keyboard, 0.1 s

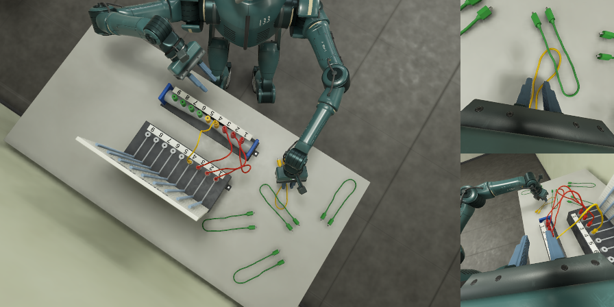R -73 858 338, 62 61 -49, -62 1 -78, 34. L 226 1143 21, 3 91 -42, -100 0 -6, 22. Base. Camera 1187, 0 99 13, 100 0 0

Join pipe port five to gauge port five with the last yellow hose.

L> d1 f8 s4
